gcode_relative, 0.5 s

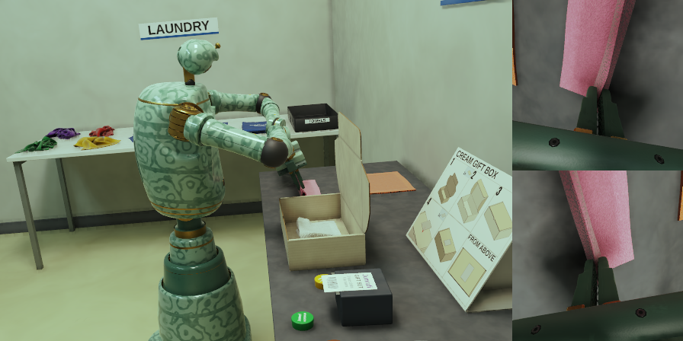R 441 -79 57, 34 -1 -94, 94 -1 34, 4. L 443 102 56, 33 -1 -94, -94 1 -33, 4. Base. Camera 269 -1857 638, 1 96 -27, 100 -3 -8

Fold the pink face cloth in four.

T1 G91 G1 X-22.7 Y0.9 Z-21.1 A-0.2 B-5.5 C-0.1 S0.0
T2 G91 G1 X-22.2 Y0.4 Z-21.1 A0.1 B-5.4 C0.0 S0.0
